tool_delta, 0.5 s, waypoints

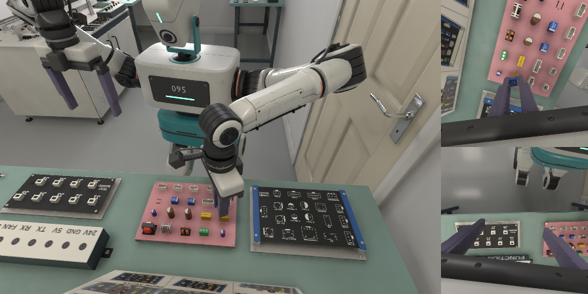R -346 342 524, 0 100 0, 97 0 -25, 128. L -5 503 315, 0 100 0, -37 0 93, 18. Base. Camera 583, -1 69 73, 100 1 0

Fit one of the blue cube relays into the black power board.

R500500500 L453460501500500418494 B500500500
